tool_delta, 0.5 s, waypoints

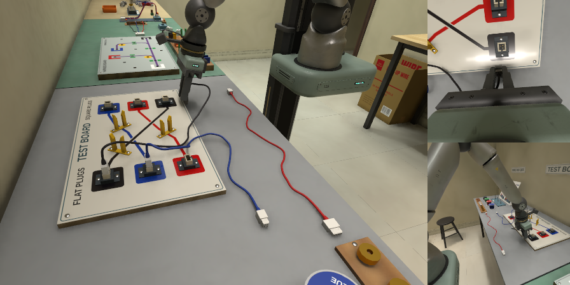R -77 334 722, -21 98 -7, -30 0 95, 14. Camera 1172, 2 57 82, 100 -4 0

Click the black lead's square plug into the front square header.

R510502484500501500493
